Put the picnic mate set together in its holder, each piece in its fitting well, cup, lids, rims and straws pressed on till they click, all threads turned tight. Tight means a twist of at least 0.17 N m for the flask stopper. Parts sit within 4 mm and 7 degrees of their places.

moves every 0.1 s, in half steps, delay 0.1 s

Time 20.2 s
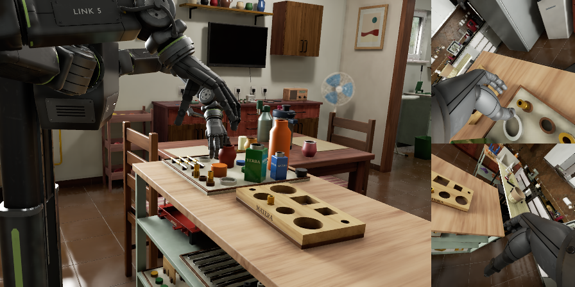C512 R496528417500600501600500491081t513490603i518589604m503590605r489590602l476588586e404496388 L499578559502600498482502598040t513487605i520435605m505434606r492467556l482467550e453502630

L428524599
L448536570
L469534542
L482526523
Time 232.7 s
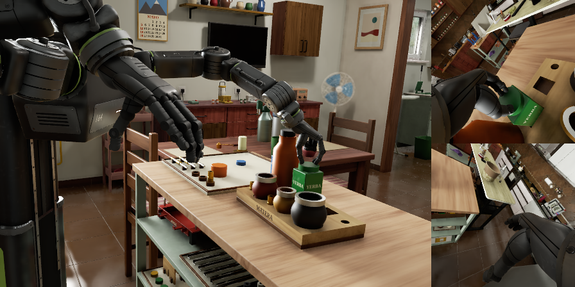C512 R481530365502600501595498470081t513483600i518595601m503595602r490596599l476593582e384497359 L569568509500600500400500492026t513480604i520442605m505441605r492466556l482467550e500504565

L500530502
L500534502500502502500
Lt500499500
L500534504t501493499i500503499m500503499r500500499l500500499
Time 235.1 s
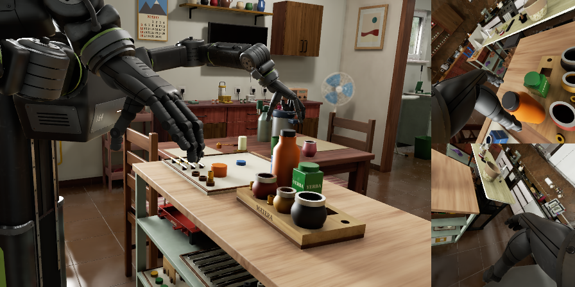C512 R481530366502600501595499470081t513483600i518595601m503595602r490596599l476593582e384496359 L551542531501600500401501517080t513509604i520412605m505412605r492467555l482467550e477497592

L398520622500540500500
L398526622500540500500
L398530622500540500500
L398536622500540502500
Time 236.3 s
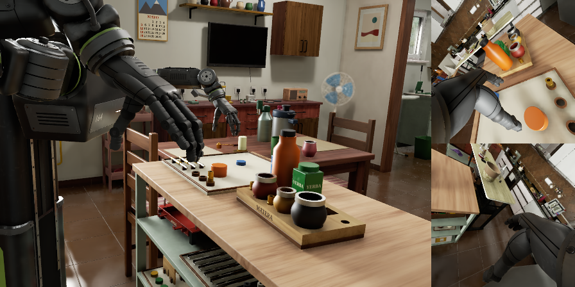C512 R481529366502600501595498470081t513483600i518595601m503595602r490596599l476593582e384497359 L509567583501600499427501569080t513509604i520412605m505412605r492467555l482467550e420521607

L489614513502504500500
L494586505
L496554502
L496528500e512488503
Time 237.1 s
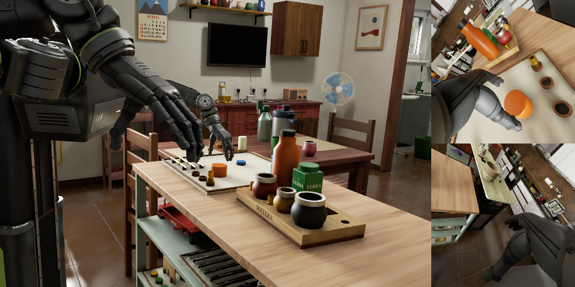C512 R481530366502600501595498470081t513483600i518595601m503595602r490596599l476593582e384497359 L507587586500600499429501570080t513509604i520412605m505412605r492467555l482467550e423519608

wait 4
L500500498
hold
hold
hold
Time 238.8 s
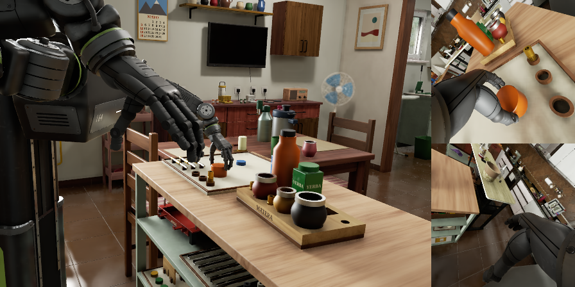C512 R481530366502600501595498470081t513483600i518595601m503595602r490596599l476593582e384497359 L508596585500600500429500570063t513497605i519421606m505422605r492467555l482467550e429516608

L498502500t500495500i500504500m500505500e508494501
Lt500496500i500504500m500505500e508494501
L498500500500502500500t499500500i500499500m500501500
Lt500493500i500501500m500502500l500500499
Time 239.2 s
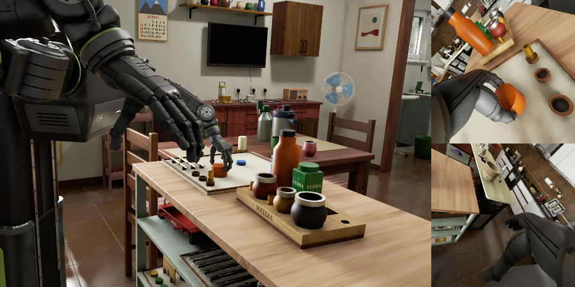C512 R481530366502600501595498470081t513483600i518595601m503595602r490596599l476593582e384497359 L508597585500600500430500571055t513493604i519425606m505426605r492467555l482467550e431514608

L500500500500502500500t501487499i500504500m500505499r500500498l500500498
Lt501482498i500508500m500508499
L498500500500502500500r500500497l501500498
L498496500t501483498i499509500m500510499l501500498
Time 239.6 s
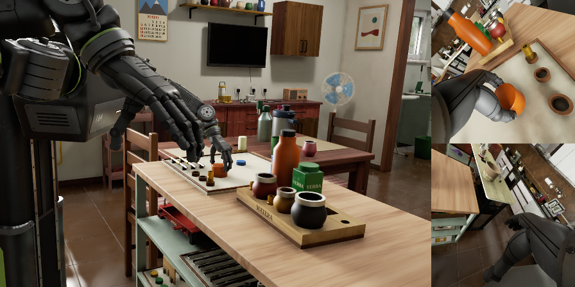C512 R481530366502600501595498470081t513483600i518595601m503595602r490596599l476593582e384497359 L508597585500600500430500572053t513491604i520425605m505426605r492467554l482467549e431514608

L498480500500502500500r500500498
L500458498i499509500r500500498l500500498
L507426493r500500498l500500498
L513402483
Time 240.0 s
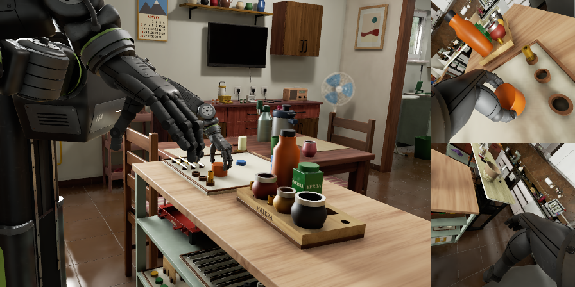C512 R481530366502600501595498470081t513483600i518595601m503595602r490596599l476593582e384497359 L508594585500600500431500572052t513491604i520426605m505427605r492467551l483467546e429514608

L531388466500500502500r500500498l500500498
L546384452
L561388435502498504500
L570392425502498504500r499499499l500499499
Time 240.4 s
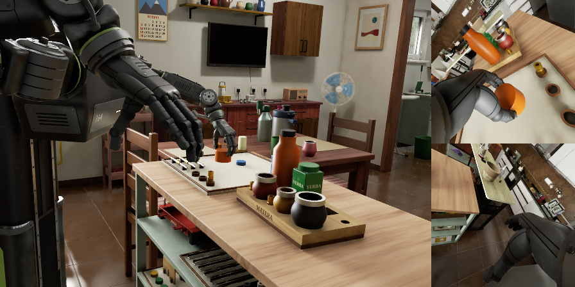C512 R481530366502600501595498470081t513483600i518595601m503595602r490596599l476593582e384497359 L511580581499600500431499572052t513491604i520426605m505427605r492467549l482467544e428512609

L577398418502498506500
L579402416
L581406412500500504500
L581408412500500504500r500499499l500499499
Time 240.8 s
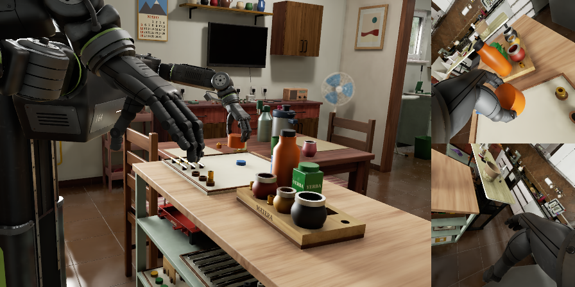C512 R481530366502600501595498470081t513483600i518595601m503595602r490596599l476593582e384497359 L523564570496600501430497572052t513491604i520426605m505427605r491466548l482466543e439511608

L583410410500498504500
L583412410500498504500
L584414408500498504500e614464453
L584416408500498504500e613458445
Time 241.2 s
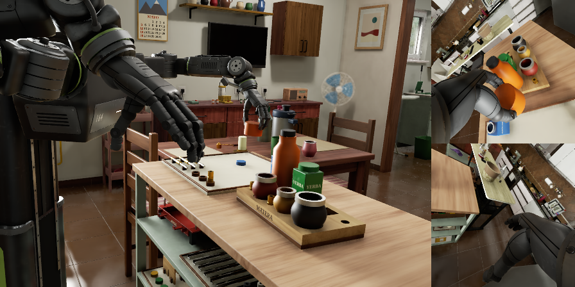C512 R481530366502600501595498470081t513483600i518595601m503595602r490596599l476593582e384497359 L535550556494600501430495571052t513491604i520426605m505427605r492465547l482465543e456508604

L586416407500498504500
L586422407500498504500
L584440408500498504500
L577464416
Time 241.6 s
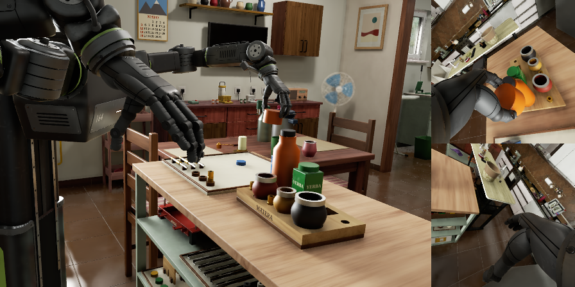C512 R481530366502600501595498470081t513483600i518595601m503595602r490596599l476593582e384497359 L550537540490600501430492571052t513491604i520426605m505427605r492465547l482465543e477500592

L555500438500500502500
L531528462500500500500
L511536485
L502528498
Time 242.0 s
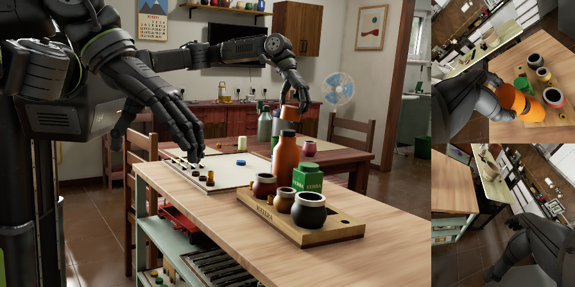C512 R481530365502600501595499470081t513483600i518595601m503595602r490596599l476593582e384497359 L559535531488599501430491571052t513491604i520426605m505427605r492465547l482465543e485499585

hold
L498506502
L498504500
hold
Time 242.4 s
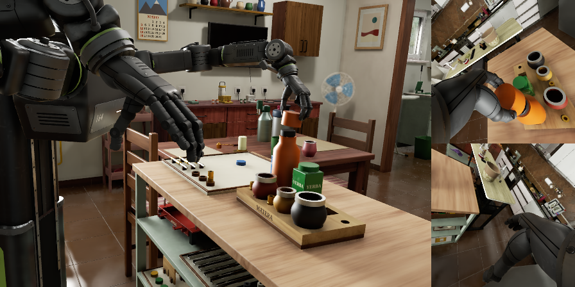C512 R481530366502600501595498470081t513483600i518595601m503595602r490596599l476593582e384497359 L559539531489599501430491570052t513491604i520426605m505427605r492465547l482465543e485500585

hold
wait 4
L496498502
hold
hold
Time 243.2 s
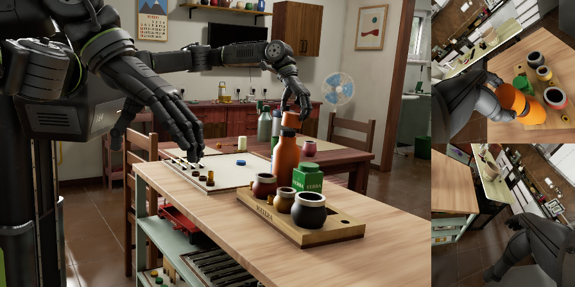C512 R481530365502600501595498470081t513483600i518595601m503595602r490596599l476593582e384497359 L559539530489599501430491570052t513491604i520426605m505427605r492465547l482465543e485500585

hold
L498498502
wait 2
L498500502
L496504502500502498500
L496508504
L494510504500500496500
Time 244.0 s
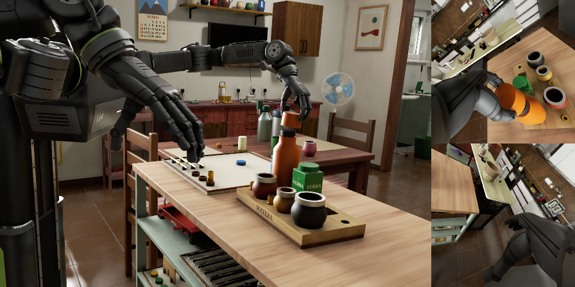C512 R481530366502600501595498470081t513483600i518595601m503595602r490596599l476593582e384497359 L559539531489599501430492571052t513491604i520426605m505427605r492465547l482465543e485501585

L494512504500500496500
L496514502
L496514502
L498516500
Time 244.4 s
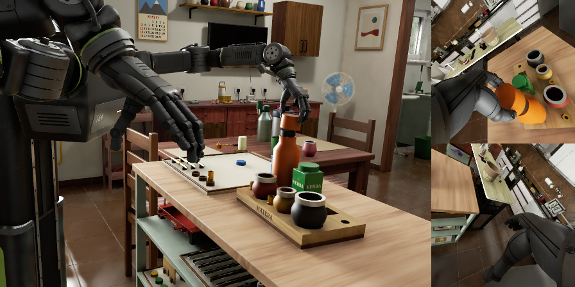C512 R481530366502600501595498470081t513483600i518595601m503595602r490596599l476593582e384497359 L559541531491600501430493571052t513491604i520426605m505427605r492465547l482465543e484501586

L498516500e502498498
L498516500
L498514500
L498514502
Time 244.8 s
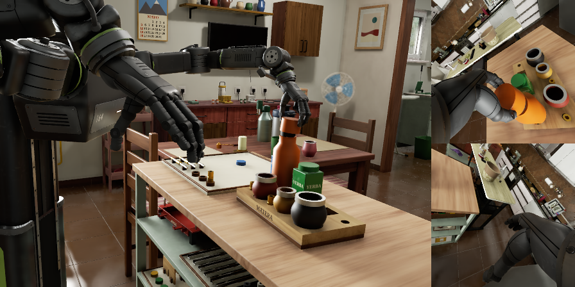C512 R481530366502600501595498470081t513483600i518595601m503595602r490596599l476593582e384497359 L559544531491600501430493571052t513491604i520426605m505427605r492465547l482465543e484502586

L496512502
L494510502
L492506501
L490504501
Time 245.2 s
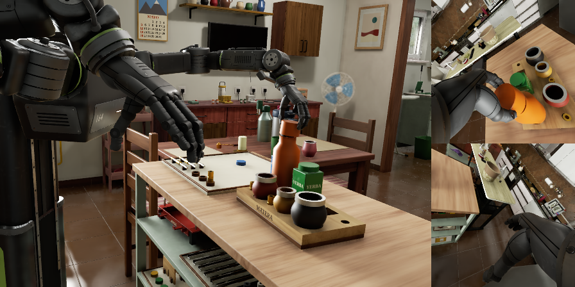C512 R481530366502600501595498470081t513483600i518595601m503595602r490596599l476593582e384497359 L558546531491600501430493571052t513491604i520426605m505427605r492465547l482465543e484502587

L490502503500500496500
L490504503501500492500
L490504503499500486500
L490506501497500484500
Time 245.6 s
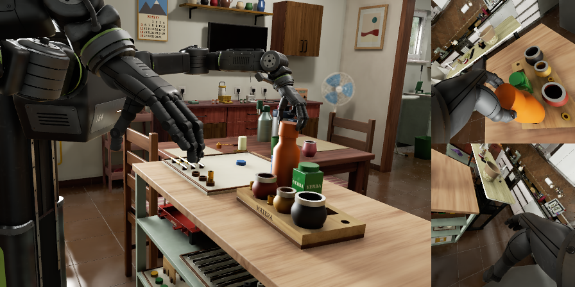C512 R481530365502600501595498470081t513483600i518595601m503595602r490596599l476593582e384497359 L557547531493600502430494571052t513491604i520426605m505427605r492465547l482465543e482503588

L492508501497500484500
L496510502497500488500
L500512500499500492500
L500514500
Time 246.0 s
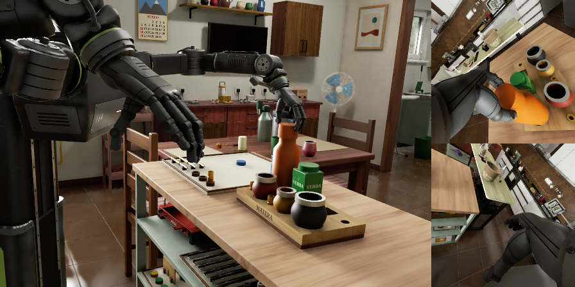C512 R481530366502600501595498470081t513483600i518595601m503595602r490596599l476593582e384497359 L557548531500600500429500571052t513491604i520426605m505427605r492465547l482465543e480504590

L500514500
L498512500
L498510500
L498508500
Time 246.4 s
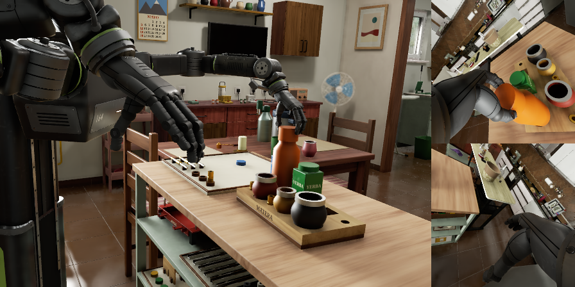C512 R481530366502600501595498470081t513483600i518595601m503595602r490596599l476593582e384497359 L557550531502600500429501571052t513491604i520426605m505427605r492465547l482465543e480505591

L498506500
hold
hold
hold
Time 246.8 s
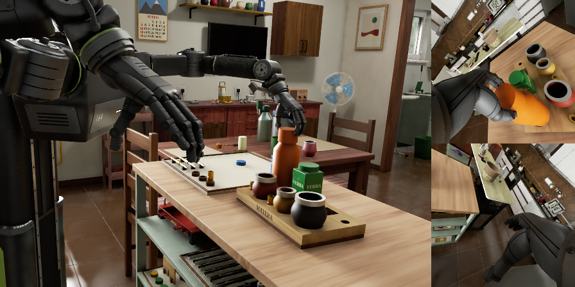C512 R481530366502600501595498470081t513483600i518595601m503595602r490596599l476593582e384497359 L557551531502600500429501571052t513491605i520426605m505427605r492465547l482465543e480505591

Lt500491499i499504500m501505499r500499500
L498500502t500499500i500499500m500500501r500500499
L498500502500502500500t500501500m500499500r500501500
L498498502t500501500i500498500m500498500r500501500
L498488502t500502500i500498500m500498500
L498476502t500502500i500497500m500497500
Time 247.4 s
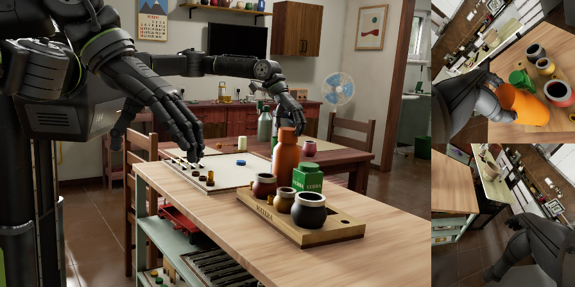C512 R481530365502600501595498470081t513483600i518595601m503595602r490596599l476593582e384497359 L557551531502600500430501571056t514493604i520424605m505425605r492466547l482465543e480505591

L498464502t500503500
L498460500i500499500m500499500
L498468500i500502500
L498480500t500503500r500500502l500500502
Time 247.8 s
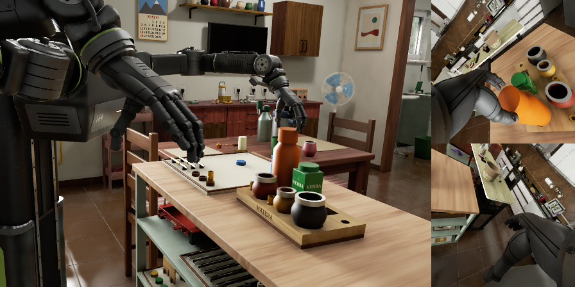C512 R481530366502600501595498470081t513483600i518595601m503595602r490596599l476593582e384497359 L557547531502600500430501571061t514496604i520422605m505423605r492466547l482465543e479504591

Lt499502500r500500504l500501503
Ll501502505
Ll500501503
Lr500500504
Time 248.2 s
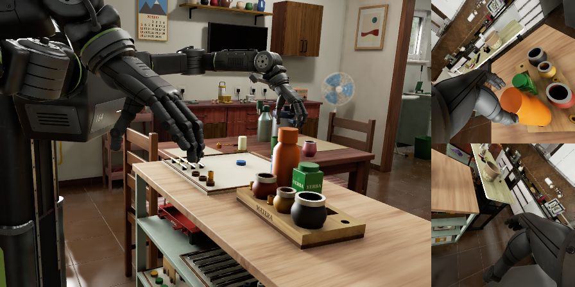C512 R481530366502600501595498470081t513483600i518595601m503595602r490596599l476593582e384497359 L557545531502600500430501571062t513498604i520424605m505423605r492466551l482467546e480503591

Lt500497500i500502500m500503500r500500504l500500503
Lt500491500i500508500m500508500
Lt500488500i500512500m500512500r500500502
L498500500t500488500i500512500m500512500
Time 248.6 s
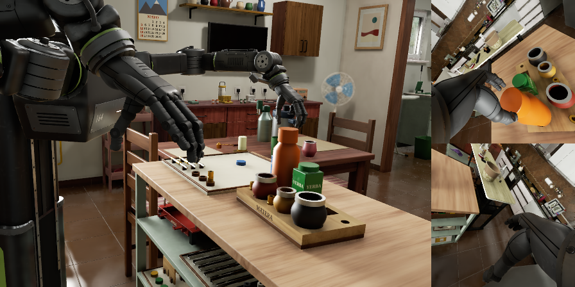C512 R481530366502600501595498470081t513483600i518595601m503595602r490596599l476593582e384497359 L557545531502600500430501571053t513493605i520428605m505428605r492466555l482467549e480503591

Lt500493500
L500500500498500502500t500496500i500502500m500502500
Lt500501500i500502500m500502500
L500500500t500497500i500503500m500504500
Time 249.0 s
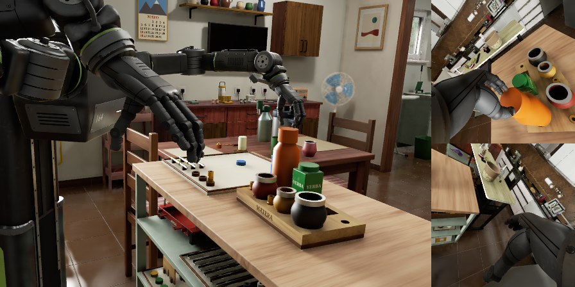C512 R481530366502600501595498470081t513483600i518595601m503595602r490596599l476593582e384497359 L557545531501600500430501571035t513484605i520437605m505437605r492466555l482467550e480503590

L498500500500500502500m500502500
L498504500t500490498i500505499m500505498r500500498l500500499
L498508500t500499500i500501500m500501500r499500500l501500500
L498514502t500495499i500503499m500504499r500500499
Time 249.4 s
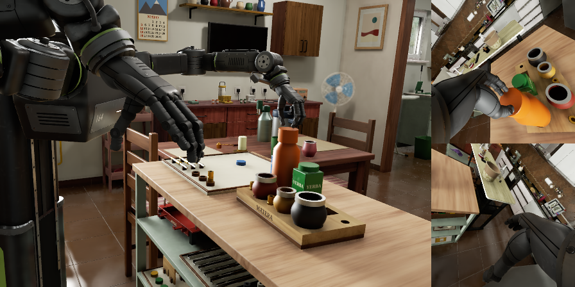C512 R481530366502600501595498470081t513483600i518595601m503595602r490596599l476593582e384497359 L557546531501600500430501571025t513479604i520441605m505441605r492466555l482467549e480503590

L498516502t500502501i500499500m500499501r500500501l500500501
L498516502
L498518502t500502501
L498524502t500503501i500498501
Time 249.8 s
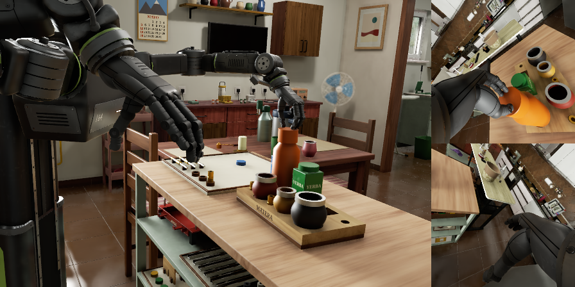C512 R481530365502600501595498470081t513483600i518595601m503595602r490596599l476593582e384496359 L557547531501600500430501571024t513479604i520442605m505442605r492466555l482467550e480504590

L500528502
L500530502m500498501
L500534502t500504501
Li501497501m500497501
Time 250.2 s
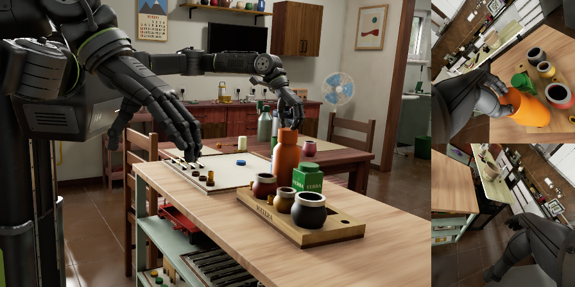C512 R480530365502600501595498470081t513483600i518595601m503595602r490596599l476593582e384496359 L557547531501600499430501571024t512479604i519442605m505442605r492466555l482467550e480504590

hold
Lt500505501m501497501
Li501496501
Lt501506501
Lm501496501
L502532502t501509501i501493501m500494501
L502512504i501492501m500493501e500496500
L502492504t501510501i502491501m500493501e496488502
L502476504t501511501i502490501m500493501
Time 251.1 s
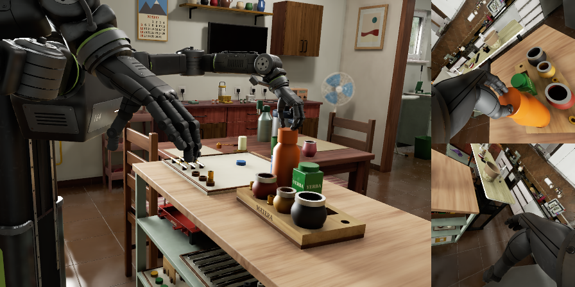C512 R480530365502600501595498470081t513483600i518595601m503595602r490596599l476593582e384497359 L557547531501600500430501571026t512479604i519442605m505439605r492466555l482467550e480504590

L500462502t501511501m500495501
L496448500t500502500i500499500m500501500
L494446500t500496500i499504500m500504500
L494458500t499494500i499505500
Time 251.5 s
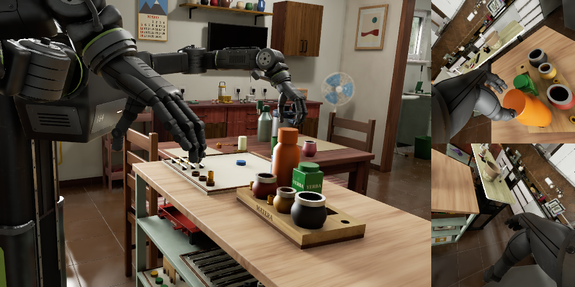C512 R481530366502600501595499470081t513483600i518595601m503595602r490596599l476593582e384497359 L558542531500600500430500571043t513489605i521433606m505435606r492466555l482467550e480502590

hold
Lt500497500
hold
hold
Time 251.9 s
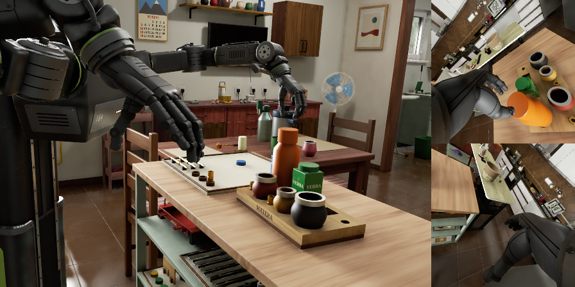C512 R481530365502600501595498470081t513483600i518595601m503595602r490596599l476593582e384497359 L557538531500600500430500571033t513484605i520438606m505438606r492466555l482467550e480501590

hold
B500499500
B502492500
B504478500
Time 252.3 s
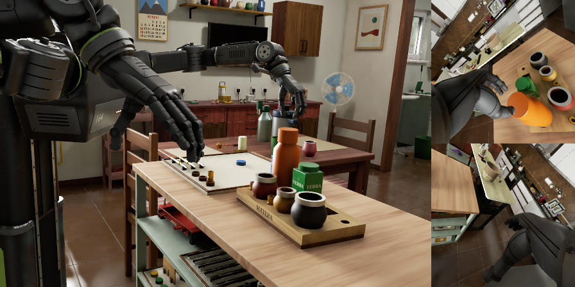C512 R481529365502600501595498470081t513483600i518595601m503595602r490596599l476593582e384497359 L557538531500600500430501571033t513483605i520438606m505438606r492466555l482467550e480501590

B507462499
B509451499
B510447499
B509450500
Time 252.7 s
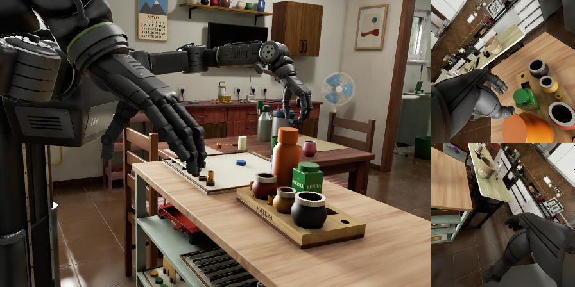C512 R482530349502600501595499470081t513483600i518595601m503595602r490596599l476593582e385497345 L559538514500600500430501572033t513483605i520438606m505438606r492466555l482467550e482501576

B507459500
B505473500
hold
hold
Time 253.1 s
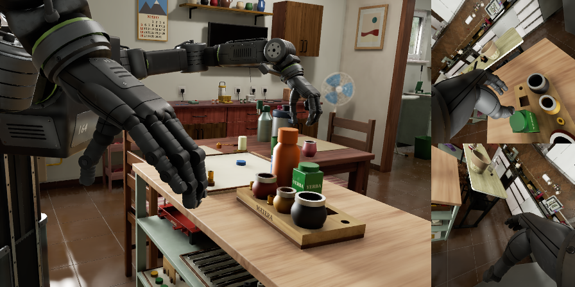C512 R482530332502600501595499469081t513483600i518595601m503595602r490596599l476593582e386497327 L559538498501600500430500572033t513483605i520438606m505438606r492466555l482467550e482501558

hold
hold
hold
hold
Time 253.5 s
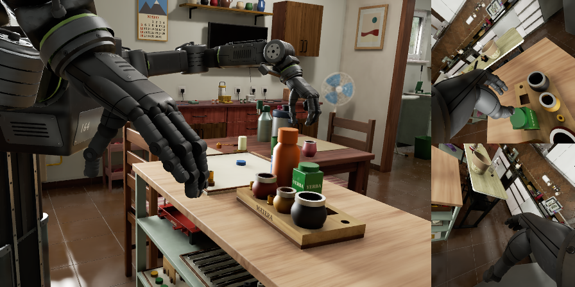C512 R482529335502600500595498470081t513483600i518595601m503595602r490596599l476593582e386497328 L559538501500600499430501572033t513483605i520438606m505438606r492466555l482467550e482501558

hold
hold
hold
L496480506t500502500i500498500m500498500
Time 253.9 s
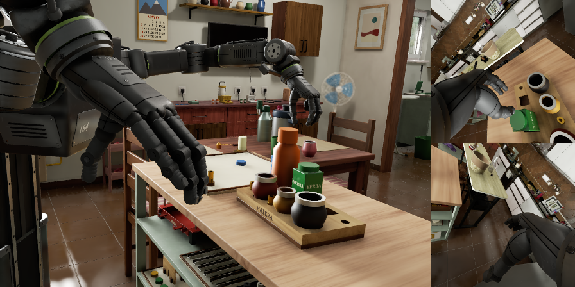C512 R482530334502600501595498470081t513483600i518595601m503595602r490596599l476593582e385497328 L559538499500600500430500572033t513483605i520438606m505438606r492466555l482467550e482501558

L489464507t500504500i500497500m500496500
L468472527
L442498553
L418528578
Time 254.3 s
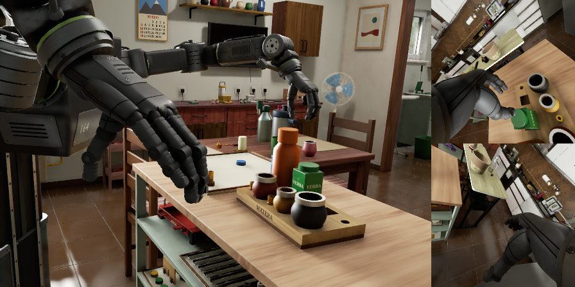C512 R483530334502600501595499470081t513483600i518595601m503595602r490596599l476593582e385497328 L556535502501600500430501572040t513487605i520435606m505434606r492466555l482467550e479500561

L404550593
L400564596
L400572596
L398576594500498502500
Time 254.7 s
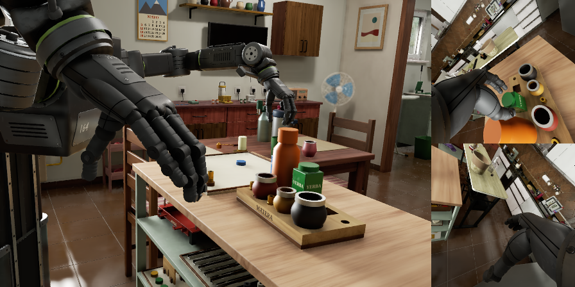C512 R482530334502600501595498470081t513483600i518595601m503595602r490596599l476593582e386497328 L542543516501600500430501572040t513487605i520435606m505434606r492466555l482467550e463506571

L400576592
L398576592
L400578592
L400580592e381520510
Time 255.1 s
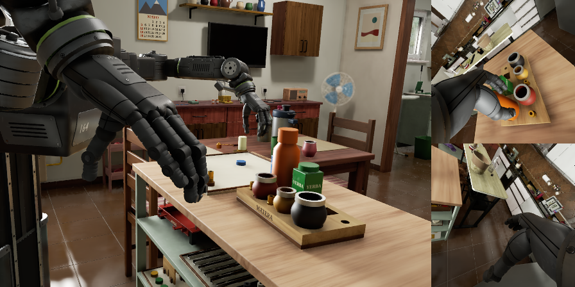C512 R482530334502600501595499470081t513483600i518595601m503595602r490596599l476593582e386497328 L529553529501600499429501571040t513487605i520435606m505434606r492466555l482467550e448509576

L400580592e383518505
L402580590e388518499
L403582588e396514494
L407582585e413516489
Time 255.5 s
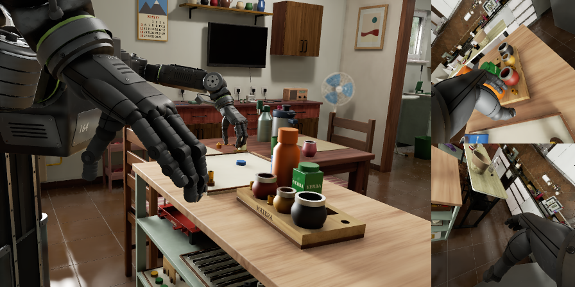C512 R482530334502600501595498470081t513483600i518595601m503595602r490596599l476593582e386497327 L513567545501600499429501571040t513487605i520435606m505434606r492466555l482467550e426512577

L415582579
L433578561
L454572542
L474554524
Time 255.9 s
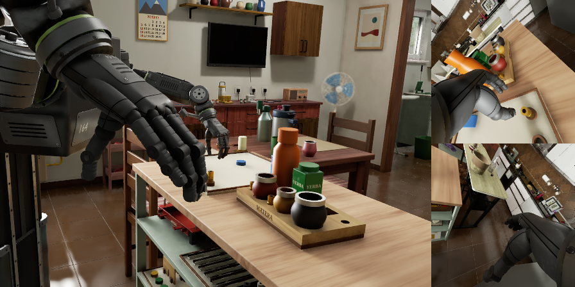C512 R482530334502600501595498470081t513483600i518595601m503595602r490596599l476593582e386497327 L502578554501600499429501571040t513487605i520435606m505434606r492466555l482467550e417514576

L487534511
L494518505
hold
hold
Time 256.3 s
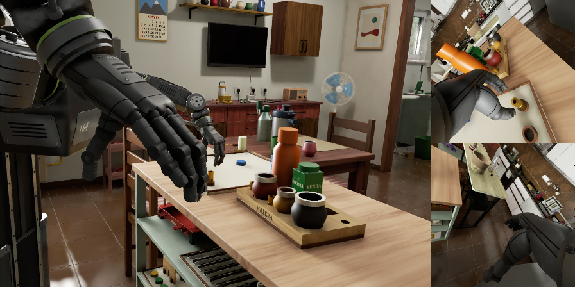C512 R482530334502600501595498470081t513483600i518595601m503595602r490596599l476593582e386497328 L500584557500600500429501571040t513487605i520435606m505434606r492466555l482467550e416515575

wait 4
L502500498
hold
hold
hold
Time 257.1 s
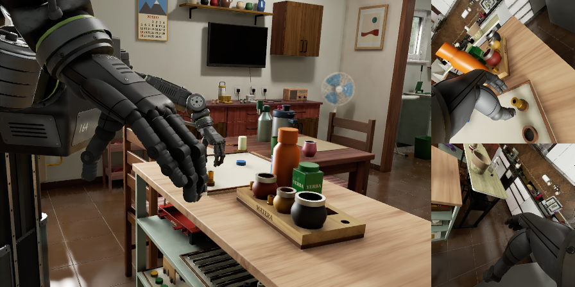C512 R482530334502600501595498470081t513483600i518595601m503595602r490596599l476593582e386497328 L500584556500600500429500571040t513487605i520435606m505434606r492466555l482467550e417515576

hold
L498518498500498502500t500494500i500507500m500506500
L498536496
L498550496t500494500i500507500m500506500
L498552496t500494500i500507500m500506500
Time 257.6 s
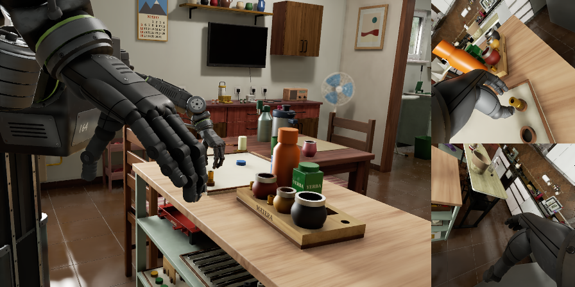C512 R482530334502600501595498470081t513483600i518595601m503595602r490596599l476593582e386497328 L500587556500600500429500570030t513483605i520441606m505439606r492466555l482467550e417515576

L498544498t500495500i500507500m500506500
L498532500t500495500i500507500m500506500
L498518500t500495499i500507499m500506499
Lt500495499i500507499m500506499
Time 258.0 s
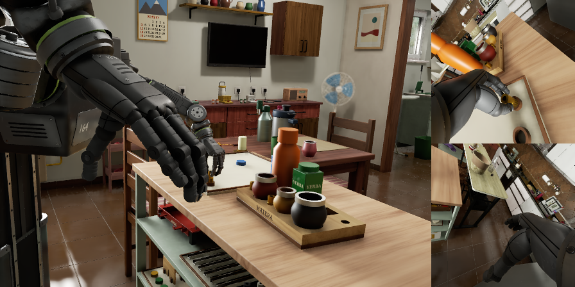C512 R482530334502600501595498470081t513483600i518595601m503595602r490596599l476593582e386497328 L500594556499600499429500570017t513477605i520448606m505446606r492466555l482467550e421515576

Lt500495500i500507500m500506500
L498500500502502500500t499500500i499501500m500501500
Lt500494498i498502498m500501499l501500499
Lt501488496i498504497m499503497r500500498l501500498
